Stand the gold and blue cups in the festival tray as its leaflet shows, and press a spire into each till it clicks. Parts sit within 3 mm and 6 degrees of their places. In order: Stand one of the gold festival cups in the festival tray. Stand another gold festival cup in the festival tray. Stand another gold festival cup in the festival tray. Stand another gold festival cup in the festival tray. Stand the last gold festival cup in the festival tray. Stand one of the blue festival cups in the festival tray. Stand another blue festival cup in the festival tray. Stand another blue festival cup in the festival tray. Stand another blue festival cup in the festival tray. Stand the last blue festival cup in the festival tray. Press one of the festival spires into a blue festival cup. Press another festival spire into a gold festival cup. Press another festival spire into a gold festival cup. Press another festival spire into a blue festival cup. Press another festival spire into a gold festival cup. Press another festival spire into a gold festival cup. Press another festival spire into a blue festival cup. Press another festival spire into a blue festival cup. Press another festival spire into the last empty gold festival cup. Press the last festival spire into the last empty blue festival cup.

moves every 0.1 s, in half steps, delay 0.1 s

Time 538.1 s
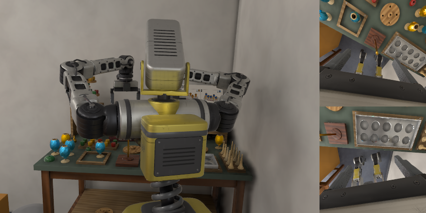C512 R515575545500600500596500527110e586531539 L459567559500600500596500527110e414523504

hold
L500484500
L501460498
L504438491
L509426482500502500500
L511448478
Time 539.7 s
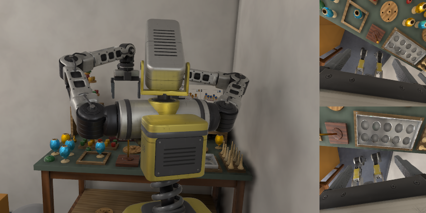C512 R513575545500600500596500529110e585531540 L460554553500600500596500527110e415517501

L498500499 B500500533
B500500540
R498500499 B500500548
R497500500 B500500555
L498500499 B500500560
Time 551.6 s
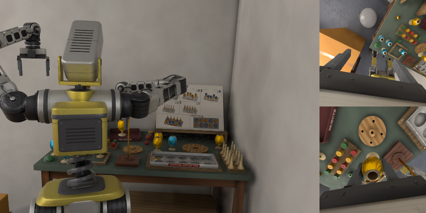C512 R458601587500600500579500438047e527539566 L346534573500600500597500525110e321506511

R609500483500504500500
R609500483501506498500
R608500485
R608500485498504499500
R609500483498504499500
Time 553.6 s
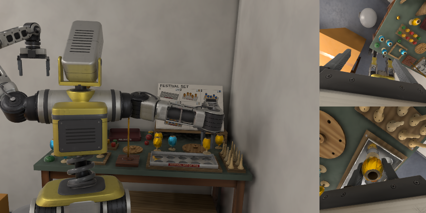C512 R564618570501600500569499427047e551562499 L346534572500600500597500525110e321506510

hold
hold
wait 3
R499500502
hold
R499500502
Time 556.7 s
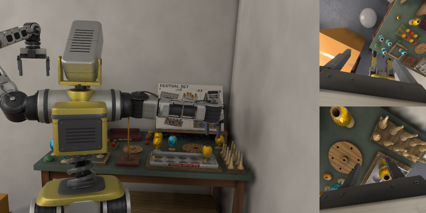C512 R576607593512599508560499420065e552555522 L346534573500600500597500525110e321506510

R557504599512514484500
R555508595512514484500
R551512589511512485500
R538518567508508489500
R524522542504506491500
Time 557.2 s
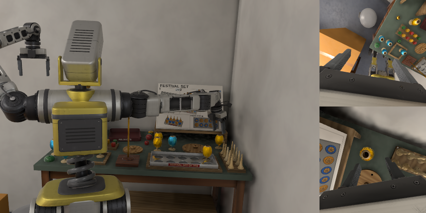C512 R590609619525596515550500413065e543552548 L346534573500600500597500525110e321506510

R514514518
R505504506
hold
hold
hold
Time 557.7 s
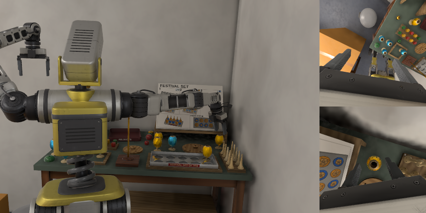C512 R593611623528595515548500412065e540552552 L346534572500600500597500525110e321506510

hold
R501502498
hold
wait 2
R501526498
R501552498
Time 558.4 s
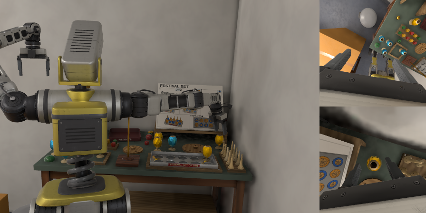C512 R593614622529595515548500412065e540553553 L346534572500600500597500525110e321506511

R499564502
R499564502502500501500
R500544500
R500518500500500500478
R500506500
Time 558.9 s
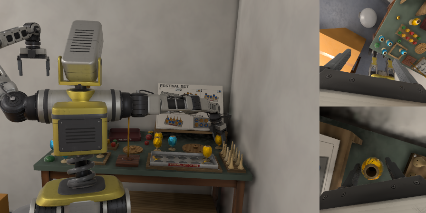C512 R593627622528595515548500412054e538559556 L346534573500600500597500525110e321506510

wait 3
R499502502500500500495
hold
hold
R497476498
R492448494
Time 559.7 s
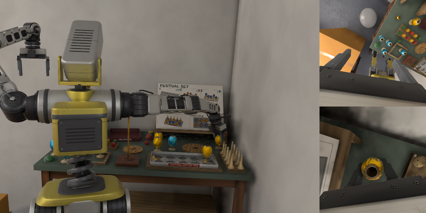C512 R593627622529595515548500412047e539558554 L346534572500600500597500525110e321506510

R483426483500498500500
R468420472500496500500
R454428458500494500500
R441442449500492500500
R434458442499492502500e525516415
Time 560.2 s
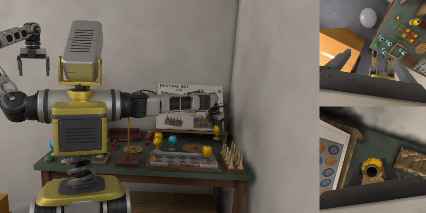C512 R586609616528594517550500414047e547552539 L346534572500600500597500525110e321506511

R429472438499492502500e517524423
R426484436497490500500e512524427
R421492435497490500500e507522433
R421500435499490502500
R424506434499490502500
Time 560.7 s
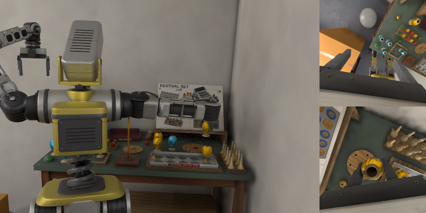C512 R564601598527594519558500419047e552559514 L346534572500600500597500525110e320506510

R424510434497490500500
R424514434497490500500e495516449
R426522436498490503500e493516448
R429532438498490503500e492510454
R439548445497492500500e492506460
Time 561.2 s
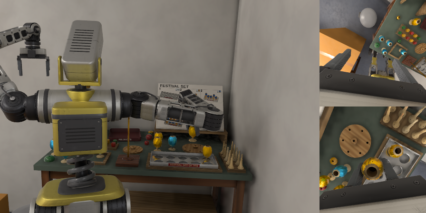C512 R543605580525594522566500425047e551563499 L346534572500600500597500525110e321506511

R451560459497494500500e494504471
R469556475499496502500
R487544488
R496526495
hold
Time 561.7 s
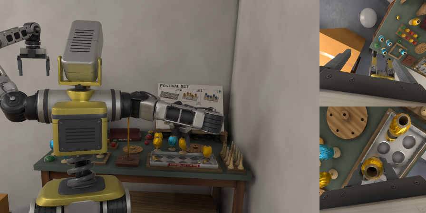C512 R534618572524595522569499427047e550563494 L346534572500600500597500525110e321506510

hold
hold
R500500500
R500502500
R500516500
R500530500
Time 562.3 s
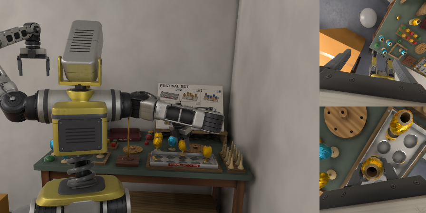C512 R534620572524595522569499427047e550562494 L346534572500600500597500525110e321506510

R500532500
R500528500e500504503
R500516500
R500504500
hold
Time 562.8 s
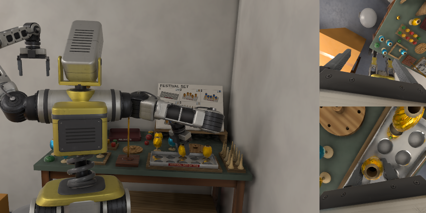C512 R534626572524595522569499427047e550563495 L346534572500600500597500525110e321506510

hold
R500498500500500500518
R500492500
R500470500
R498446503
R483428513495500504500e505502524
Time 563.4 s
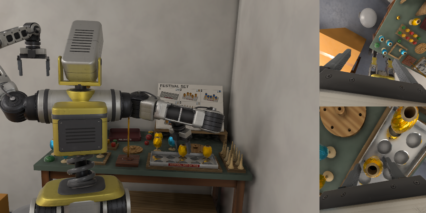C512 R534619572524595522569499427065e550562495 L346534572500600500597500525110e321506511

R465426527489500512500e510502557
R442452549481500519500e513486604
R423484565477500525500
R415498569474500528500
R415500569474500528500
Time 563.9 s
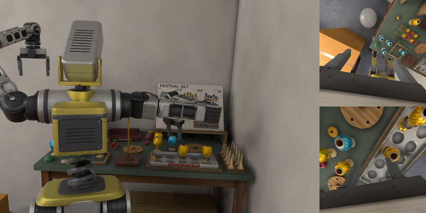C512 R517609586506600504569499427065e552557522 L346534573500600500597500525110e321506511

R416504567475500527500
R422506562478500526500
R442512545485500521500
R465518527491500513500
R486514512
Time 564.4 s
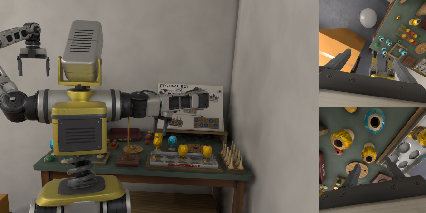C512 R499612600485598486569500427065e544550546 L346534573500600500597500525110e321506510

hold
R500500500
hold
R500504500
R500524500
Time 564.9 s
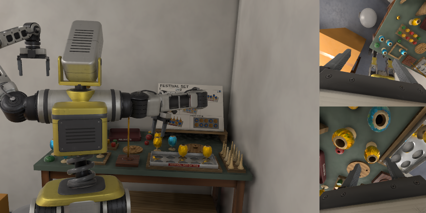C512 R499612600485598486569500427065e544550547 L346534572500600500597500525110e321506511

R501548498
R501562498
R500564500
R500544500
R500520500500500500478e498498506
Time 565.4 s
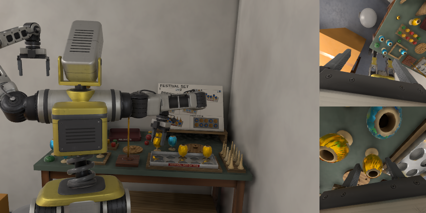C512 R499627600485598486569500428065e543552549 L346534573500600500597500525110e321506511

R500506500e499496502
R500502500e501498498
Re501500498
R500502500500500500495
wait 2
R500476497
R500448493
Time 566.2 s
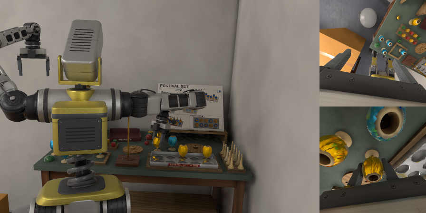C512 R499627600485598486569500428047e543552548 L346534572500600500597500525110e320506510

R501424481
R502416464
R502434440
R504460416
R504480404e525526419
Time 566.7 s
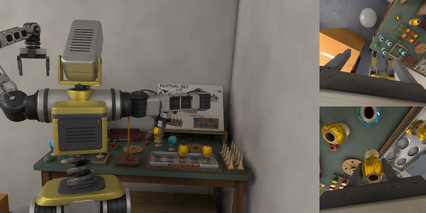C512 R499609592485598486569500427047e547551539 L346534573500600500597500525110e320506510

R503494398e519538413
R503502398e515534412
R503506401e508526412
R505528415498500499500e503526415
R502550437
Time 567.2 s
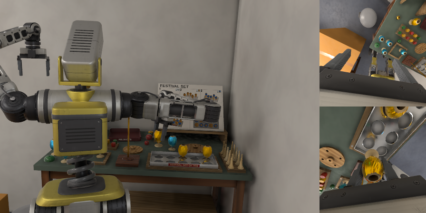C512 R501608562485598486569500427047e552561511 L346534572500600500597500525110e321506511

R499554464
R501544486
R501524496
hold
R500500500
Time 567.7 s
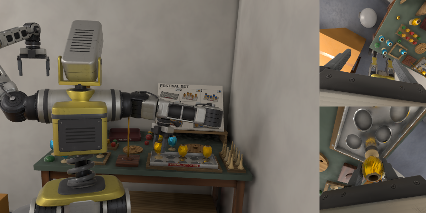C512 R501619555486598486569500427047e552561506 L346534573500600500597500525110e320506510

hold
hold
hold
R500516500
R500532500
R502534501
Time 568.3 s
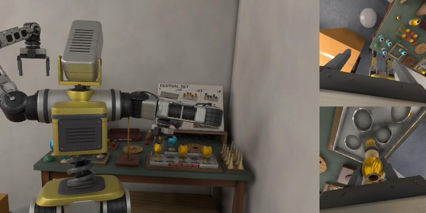C512 R501622555486598486569500427047e552560506 L346534572500600500597500525110e320506510

R502528501e499504504
R500516500
hold
hold
hold
R500498500500500500518
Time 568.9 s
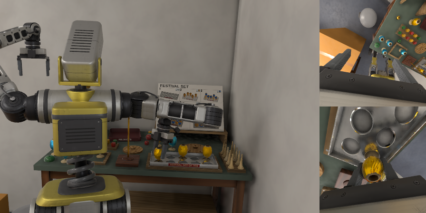C512 R501626556486598486569500427047e552561507 L346534572500600500597500525110e321506511

R500492500
R497468500
R494444505
R482424514501498498500
R469414525502498497500
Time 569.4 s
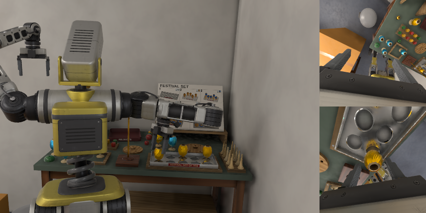C512 R499615557486598487569500428065e552560509 L346534572500600500597500525110e321506511

R449426539505496496500
R432448552505494496500
R423474560506494495500
R420490565506494495500
R417498566506494495500e450454619
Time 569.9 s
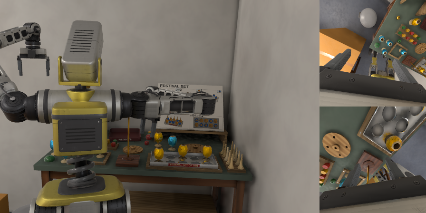C512 R481602571492599491573500431065e547551539 L346534572500600500597500525110e321506511

R416500567508494496500e440454609
R418502568509494494500
R419502567508494496500
R417502566508494496500
R419502567508494496500
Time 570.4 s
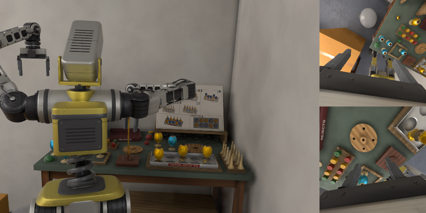C512 R458602590497600498577500436065e527541567 L346534573500600500597500525110e321506510

R418502568508494496500
R418504568509492494500e407482553
R419504567509492494500
R419504567509494494500
R419506570509494494500
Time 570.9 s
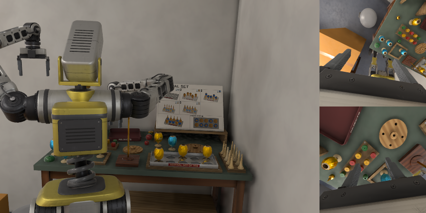C512 R435603608503600504581500441065e500538581 L346534572500600500597500525110e321506511

R419510570509494494500
R420510568508494496500
R420514568508492496500
R424518566509492494500
R432524559509494494500
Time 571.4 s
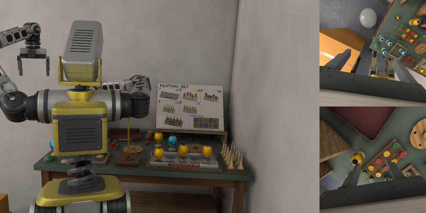C512 R412607626508599511584500446065e470543585 L346534573500600500597500525110e321506511

R451528543507496498500
R472528529
R490518517503500500500
hold
hold
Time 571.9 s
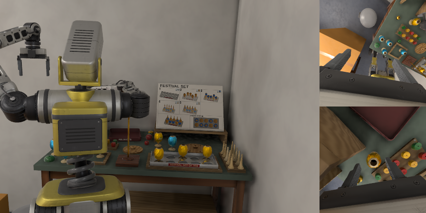C512 R404612633509599514585500447065e457548582 L346534573500600500597500525110e321506511

hold
hold
R502526501
R503552500
R502566497
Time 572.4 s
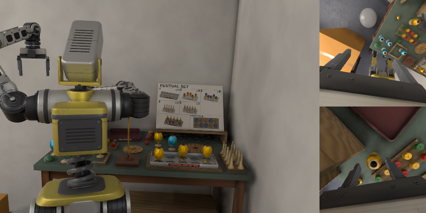C512 R405618633509599515585500447065e457551583 L346534572500600500597500525110e321506511

R501564498
R500544500
R500518500500498500478
R500506500
hold
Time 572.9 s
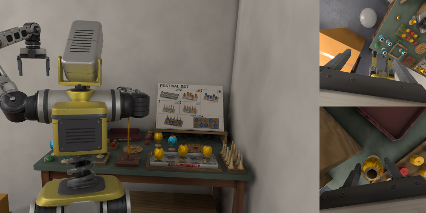C512 R405627632509599515585500448047e456557582 L346534572500600500597500525110e321506511

hold
hold
R500502500500500500495
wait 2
R503476500
R507446498500502500500
R520422490500504500500
R537416480500504500500
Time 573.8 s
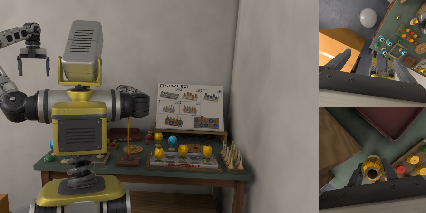C512 R406620632509598515585500447047e461550584 L346534573500600500597500525110e321506511

R560430469500508500500
R577452460498510499500e594450504
R586474454498512499500
R591490450498512499500
R594500450498512499500
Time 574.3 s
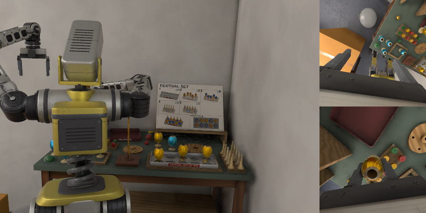C512 R425605622510598515580501440047e487538584 L346534572500600500597500525110e320506510

R593502451498512499500
R593502451498514499500
R593500451500514500500
R594500450500512500500
R594502450498512499500
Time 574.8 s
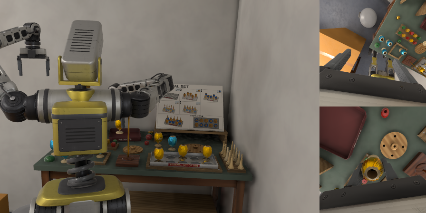C512 R450605608512598514573501431047e513538575 L346534573500600500597500525110e320506510

R591502450498512499500
R590500452498512499500
R593500451498512499500
R593500451498514499500
R591500450498514499500
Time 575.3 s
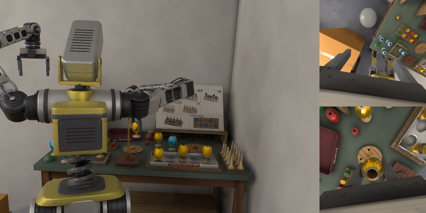C512 R476605594513598511564500423047e536543557 L346534573500600500597500525110e320506510

R591500450501512498500
R593500451501512498500
R592500453498512499500
R590506452498512499500e532558389
R587516452498512499500e523558388
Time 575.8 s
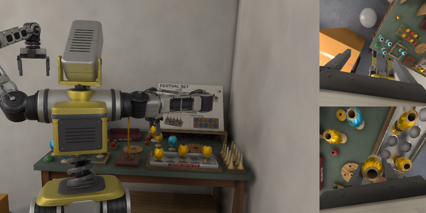C512 R502606581515598510554500416047e551556527 L346534572500600500597500525110e320506510

R577534460500510500500e508552397
R564550467498508499500
R539552481
R517546490501502498500
R505526496
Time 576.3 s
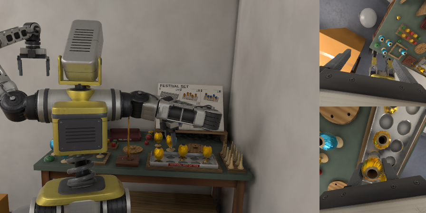C512 R518617572515598508548500413047e552564509 L346534572500600500597500525110e320506510

hold
hold
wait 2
R499498502
R498498503
hold
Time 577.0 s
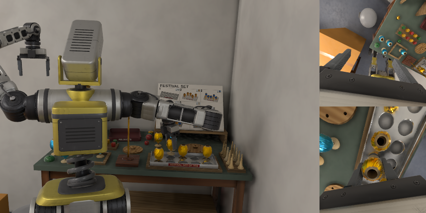C512 R518619572516598509548500412047e552564508 L346534572500600500597500525110e320506510

hold
hold
R500516500
R501532498
R501534498
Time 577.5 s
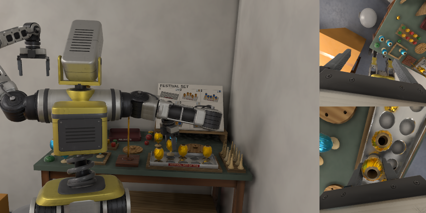C512 R518622572516598509548500412047e552563509 L346534572500600500597500525110e320506510

R500528500e500502503
R498516499
hold
hold
R500500500
hold
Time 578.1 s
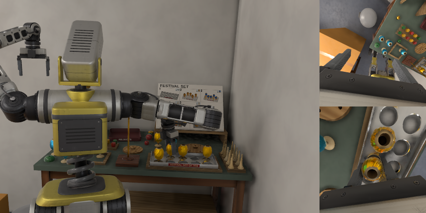C512 R518626572516598509548500412047e552564509 L346534573500600500597500525110e321506511

hold
R500498500498500499518
R500492500
R500472500500500500500
R499448502
R495430516499498502500e500502517
R488426536498494503500e501494543
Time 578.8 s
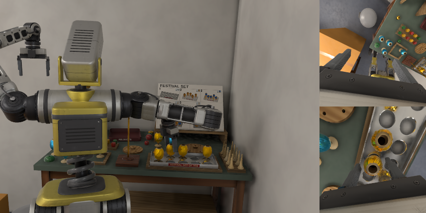C512 R518618572516598508548500412065e552564511 L346534572500600500597500525110e321506510

R479450566496490505500e498470580
R469480589495488506500
R465496598494486508500
R467500600493486510500
R467502600494486508500
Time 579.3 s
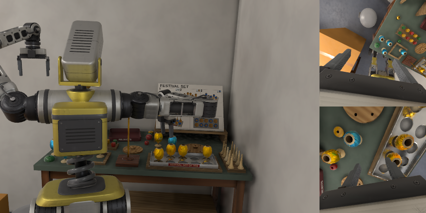C512 R510609594509599505558499418065e548552536 L346534573500600500597500525110e321506511

R467502600496486509500e457456590
R467506595496486509500e451462583
R472508589497486508500e448470574
R481518563496490505500e459486552
R489520539499494502500e474500533
